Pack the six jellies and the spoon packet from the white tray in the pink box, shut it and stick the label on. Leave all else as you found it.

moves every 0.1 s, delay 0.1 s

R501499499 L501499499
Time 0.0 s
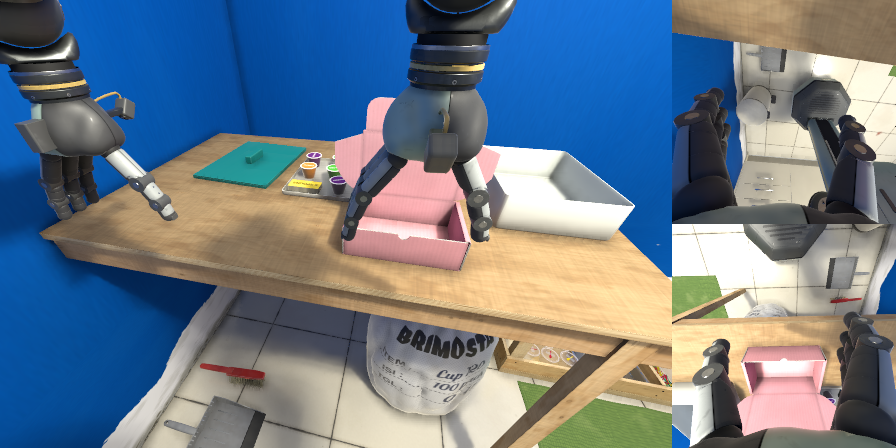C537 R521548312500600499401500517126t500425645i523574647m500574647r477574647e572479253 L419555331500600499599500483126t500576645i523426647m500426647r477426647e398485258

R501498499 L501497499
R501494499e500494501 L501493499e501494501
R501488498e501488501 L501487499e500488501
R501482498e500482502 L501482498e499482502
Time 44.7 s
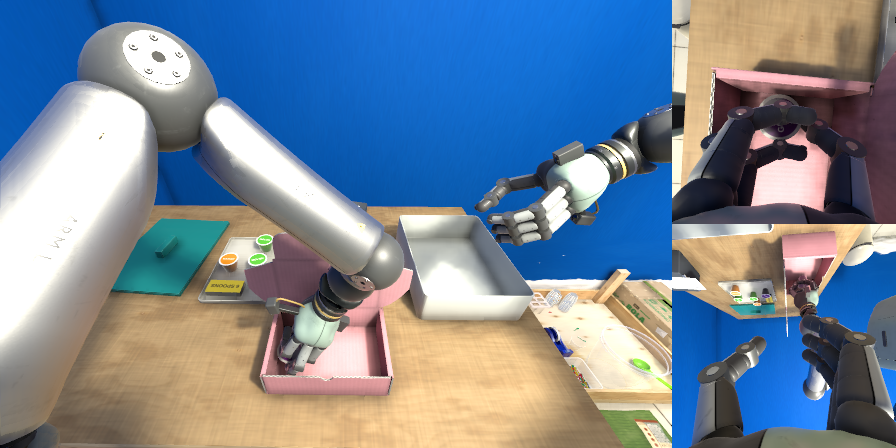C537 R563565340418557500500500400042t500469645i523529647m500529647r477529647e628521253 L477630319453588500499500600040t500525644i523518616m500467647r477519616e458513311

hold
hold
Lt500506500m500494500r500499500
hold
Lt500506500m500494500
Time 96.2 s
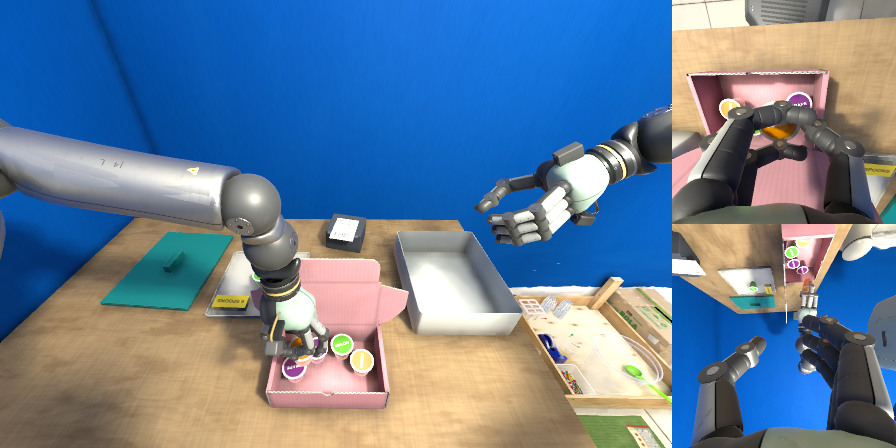C537 R563565340418557500500500400042t500469645i523529647m500529647r477529647e628521254 L484622314511599488401512510040t500524644i523518616m500466647r477519615e406527312

L537504494
L524502496501499499500
L510501497
L501500498
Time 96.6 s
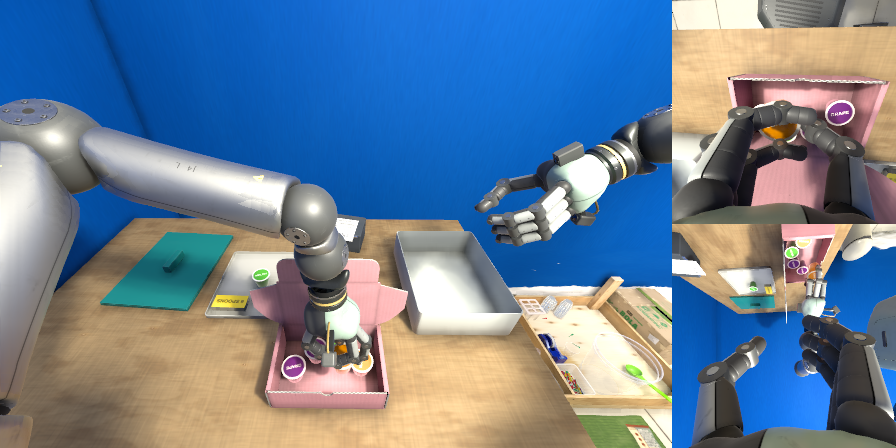C537 R563566340418557500500500400042t500469645i523529647m500529647r477529647e628521253 L500624311511599488401512507040t500524644i523518616m500466647r477519615e421528318

hold
hold
hold
hold
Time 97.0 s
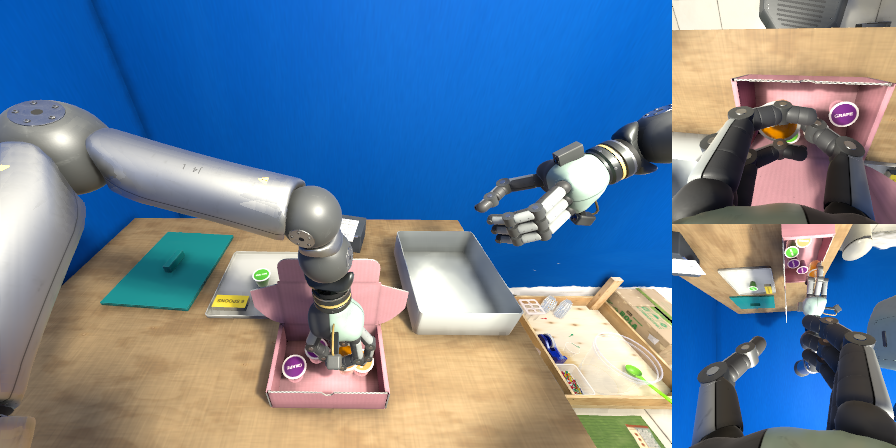C537 R563565340418557500500500400042t500469645i523529647m500529647r477529647e628521253 L501624311512599488401513507040t500524644i523518616m500466647r477519615e422528318

L499499500
hold
hold
hold
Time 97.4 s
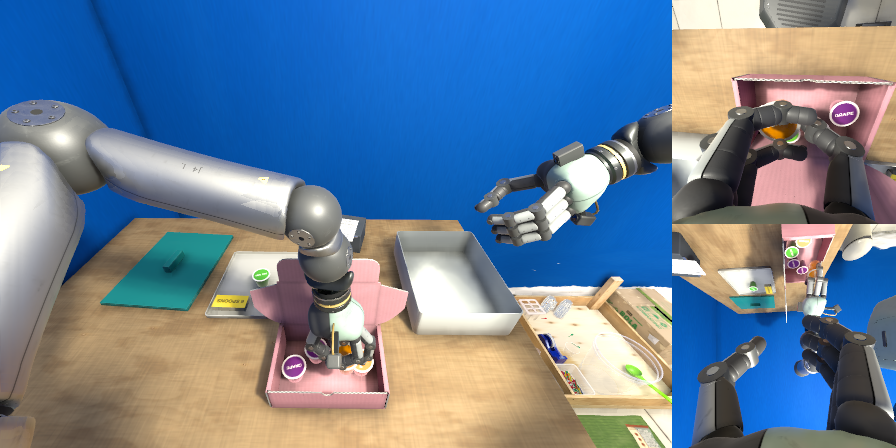C537 R563565340418557500500500400042t500469645i523529647m500529647r477529647e628521253 L501624311512599488401513507040t500524644i523518616m500466647r477519615e422528318

L498508500500499500500
L498517500
L498527500
L499533499e507518507
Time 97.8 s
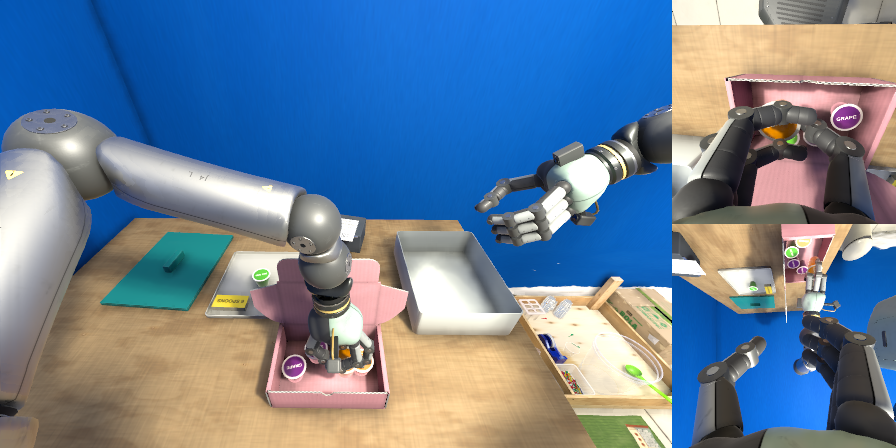C537 R563565340418557500500500400042t500469645i523529647m500529647r477529647e628521254 L501629312512599488401513506040t500524644i523518616m500466647r477519615e422531319

L499532499
L499527499
L499521499
L498515499
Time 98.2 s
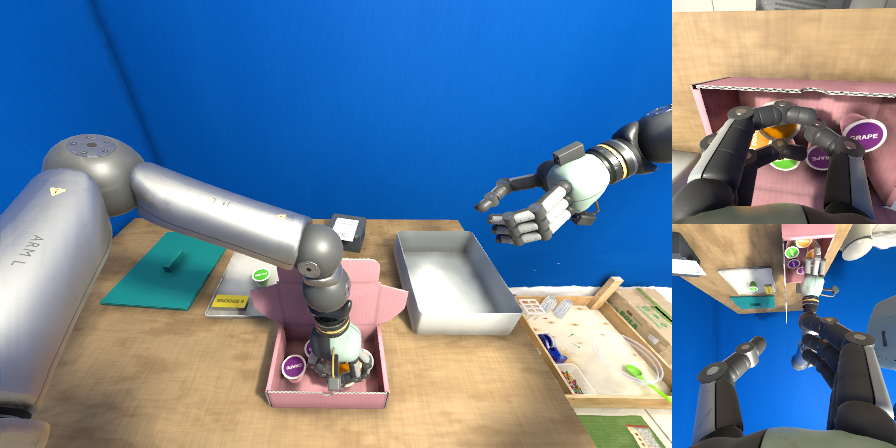C537 R563565340418557500500500400042t500469645i523529647m500529647r477529647e628521253 L501643312512599488401513506040t500524644i523518616m500466647r477519615e425538322

hold
L499501498
hold
L499499499
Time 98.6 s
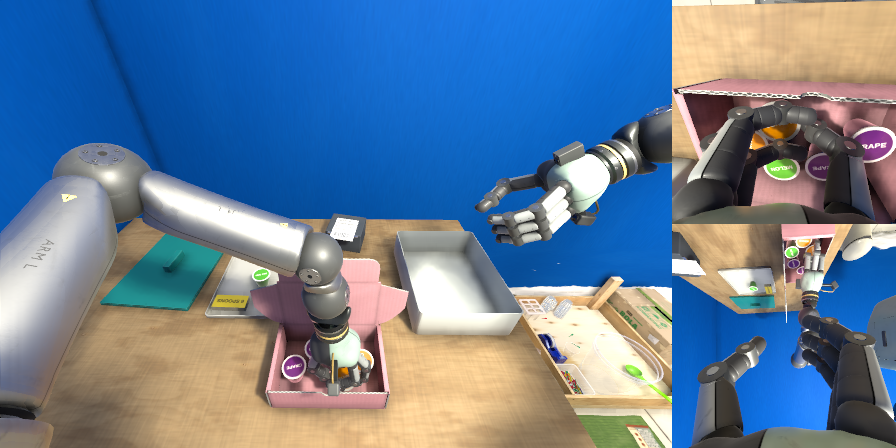C537 R563565340418557500500500400042t500469645i523529647m500529647r477529647e628521253 L501645312512599488401513506040t500524644i523518616m500466647r477519615e425541322

Lt500506500m500494500
hold
Lt500506500m500494500
Lt500506500m500495500
Lt500506500m500497500
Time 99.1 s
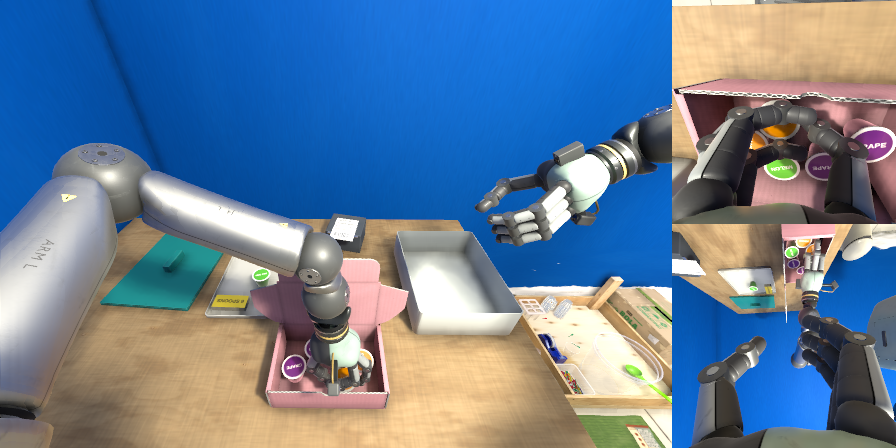C537 R563565340418557500500500400042t500469645i523529647m500529647r477529647e628521253 L501645312512599488401513506050t500529644i523518616m500461647r477519615e425541322

hold
Lm500499499
hold
hold
hold
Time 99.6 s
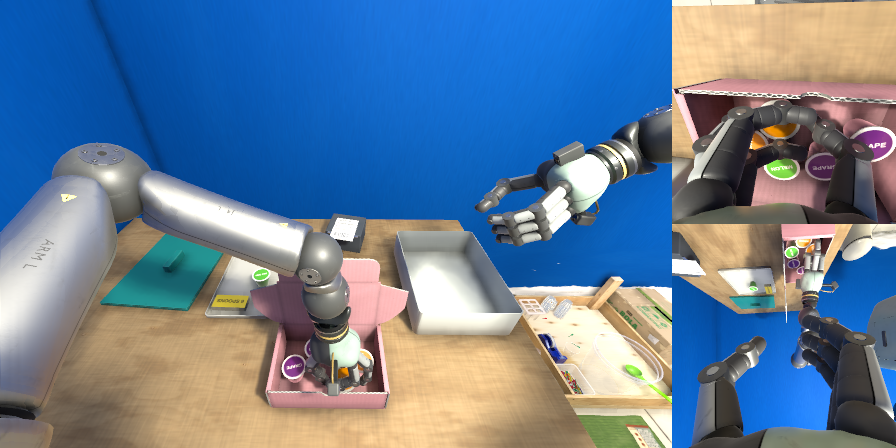C537 R563565340418557500500500400042t500469645i523529647m500529647r477529647e628521253 L501645312512599488401513506059t500534644i523518616m500458647r477519615e425541322

L499490499
L498478499
L495465499e492476492
L488459500
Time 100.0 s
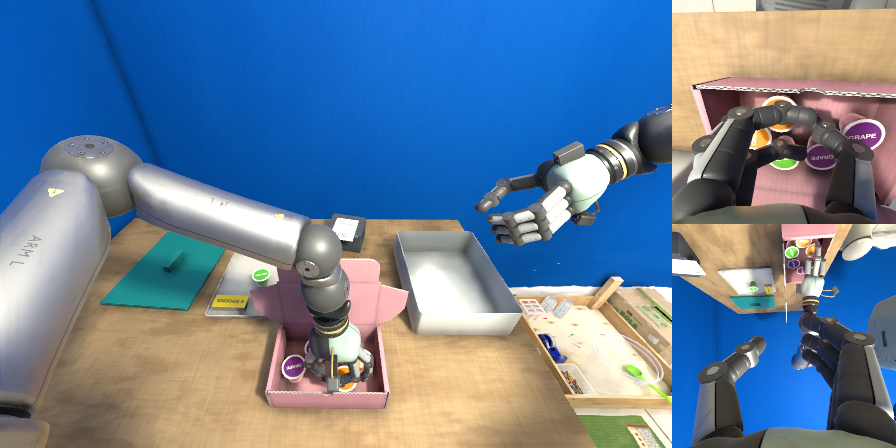C537 R563565340418557500500500400042t500469645i523529647m500529647r477529647e628521253 L500639312512599488401513506059t500534644i523518616m500457646r477519615e424539321

L471469500500499501500
L455485501
L446495502499498501500
L444498503499498501500e453502479
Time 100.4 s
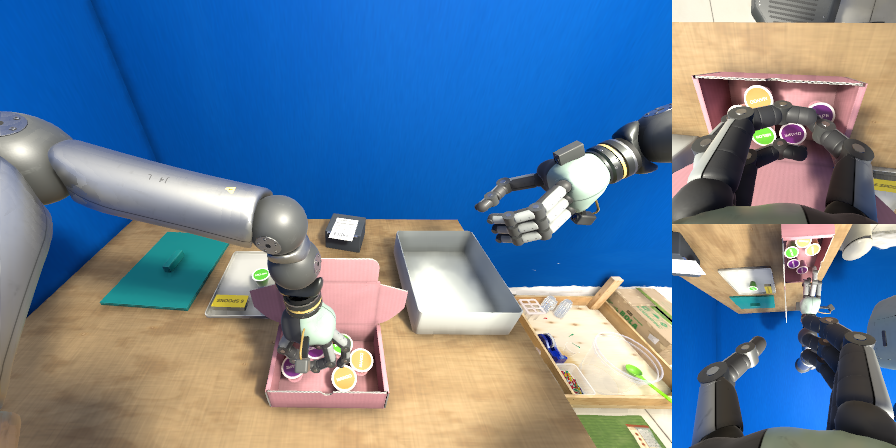C537 R563565340418557500500500400042t500469645i523529647m500529647r477529647e628521254 L486628313511599489401512505059t500534644i523518616m500457646r477519615e411531316

L445500502500498502500e455503477
L445500501e456504473
L445500501500499502500
L446499503
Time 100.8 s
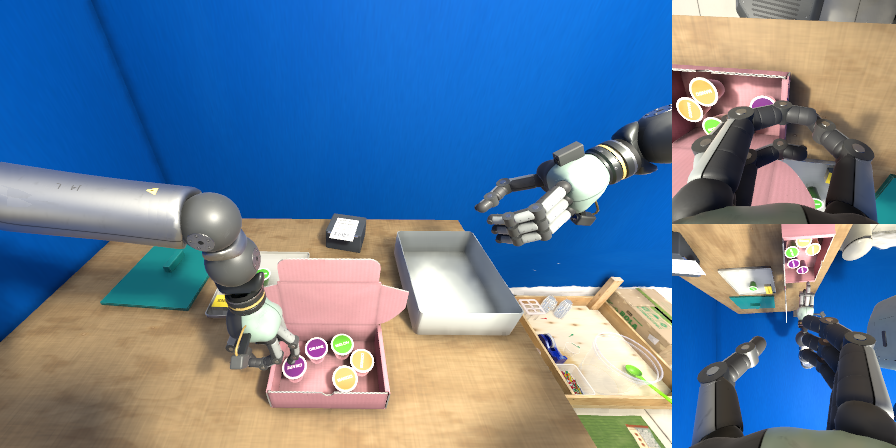C537 R563565340418557500500500400042t500469645i523529647m500529647r477529647e628521254 L463628314510599489401510503059t500534644i523518616m500457646r477519615e390532305

L447500507499498502500
L449500513
L456500524500498502500e485505484
L466500535500497503500
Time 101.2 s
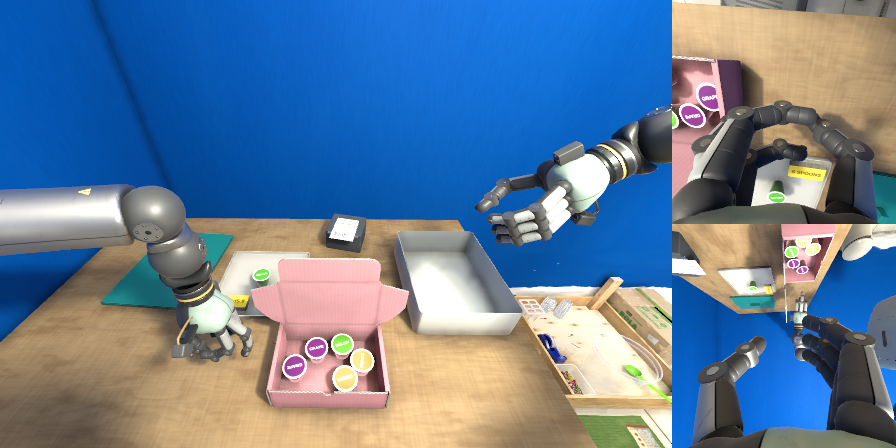C537 R563565340418557500500500400042t500469645i523529647m500529647r477529647e629521254 L441629318509599488400509500059t500534644i523518616m500457646r477519615e375538291

L479499546
L493500551501498502500
L504499553501498502500
L510499551501498502500e538490533
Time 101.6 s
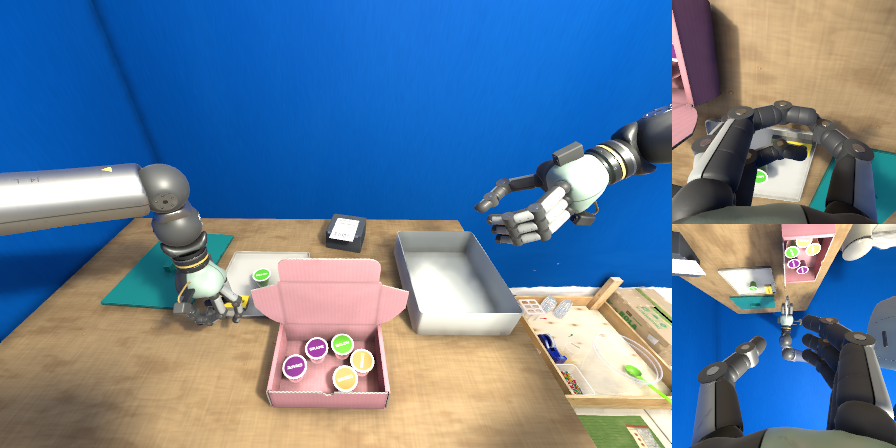C537 R563565340418557500500500400042t500469645i523529647m500529647r477529647e628521254 L433629339507599489400506496059t500534644i523518616m500457646r477519615e377537294

L512499551501499502500e543491533
L513498552501499502500e545496532
L513499551501498501500e548501531
L513499551501498501500e552503529
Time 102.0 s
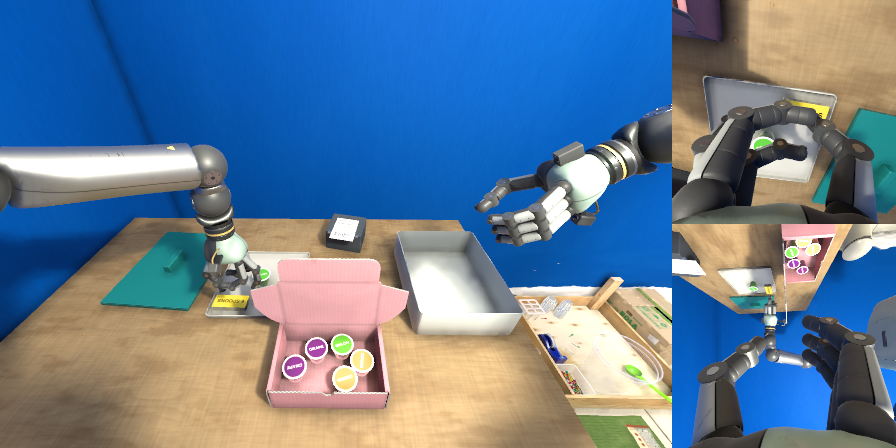C537 R563565340418557500500500400042t500469645i523529647m500529647r477529647e628521253 L438629361504599488400504495059t500534644i523518616m500457646r477519615e394534308

L511499549501498501500e555506526
L510498546501498501500
L508499535
L505499522
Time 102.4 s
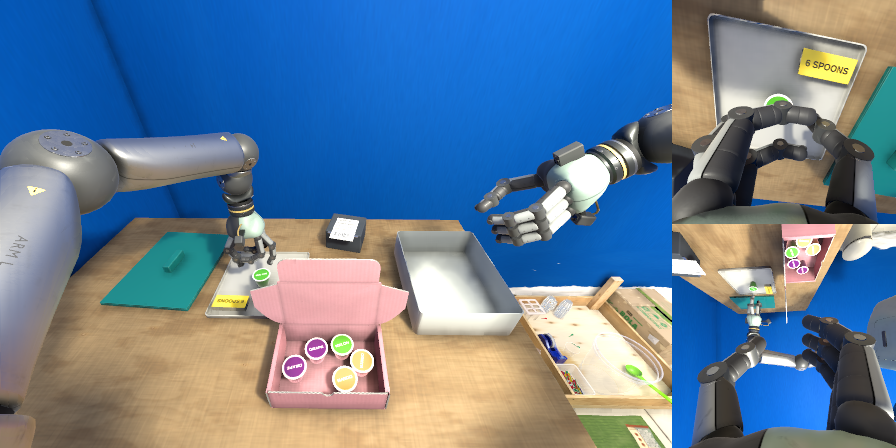C537 R563565340418557500500500400042t500469645i523529647m500529647r477529647e628521253 L443629382504599488400503492059t500534644i523518616m500457646r477519615e417536319

L501498511
hold
hold
hold
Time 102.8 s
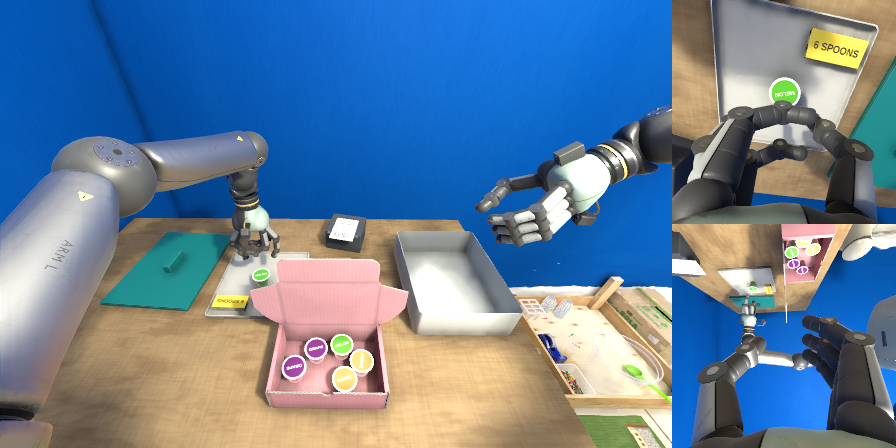C537 R563565340418557500500500400042t500469645i523529647m500529647r477529647e628521253 L443629387503599489400502492059t500534644i523518616m500457646r477519615e426539322

hold
L500500498
L500504496
L498513494
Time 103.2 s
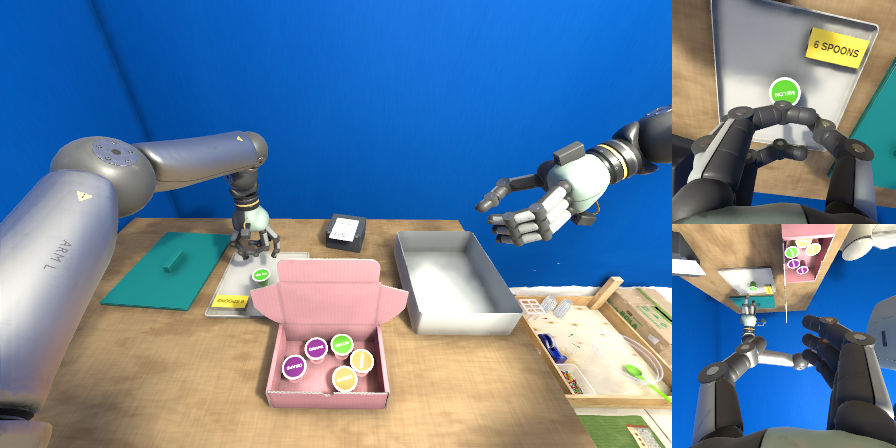C537 R563565340418557500500500400042t500469645i523529647m500529647r477529647e628521253 L444629387503599489400502492059t500534644i523518616m500457646r477519615e426539322

L497523491
L497532490
L498531492
L498525495
